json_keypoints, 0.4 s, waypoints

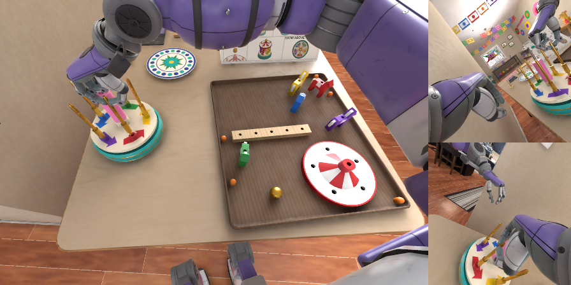R 498 113 920, 4 10 -99, 41 91 11, 0, tips 18 35 106, 19 53 108, 6 45 64, -11 42 56. L 518 362 909, 43 -24 -87, -76 42 -50, 10, tips 15 -34 125, 21 -60 126, 4 -59 125, -12 -60 122. Base. Head -18 59. Camera 175 -21 1203, 48 -16 -86, -31 -95 0
{"right": {"points": [493.8, 101.1, 1039.5, 494.2, 104.4, 919.1, 502.4, 122.5, 921.3], "thumb": [17.6, 35.0, 106.1], "index": [19.2, 53.4, 108.2], "middle": [6.2, 44.8, 63.7], "ring": [-10.6, 42.5, 56.3]}, "left": {"points": [466.4, 391.5, 1012.8, 507.1, 368.6, 901.3, 529.9, 355.8, 916.3], "thumb": [14.7, -34.2, 124.5], "index": [21.0, -59.5, 125.7], "middle": [4.1, -59.3, 125.0], "ring": [-12.4, -60.3, 121.7]}, "base": [0.0, 0.0, 0.000], "head": [-0.318, 1.036]}

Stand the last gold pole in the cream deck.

{"right": {"points": [493.7, 100.5, 1034.1, 494.0, 103.6, 913.7, 502.4, 122.0, 915.9], "thumb": [17.7, 39.3, 104.8], "index": [19.3, 49.7, 106.4], "middle": [6.2, 44.9, 63.7], "ring": [-10.7, 42.5, 56.2]}, "left": {"points": [466.4, 391.0, 1013.6, 506.7, 368.0, 901.9, 529.8, 355.1, 917.0], "thumb": [14.6, -33.9, 124.3], "index": [21.0, -59.7, 125.7], "middle": [4.1, -59.6, 125.0], "ring": [-12.5, -60.7, 121.8]}, "base": [-0.5, -0.2, 0.000]}
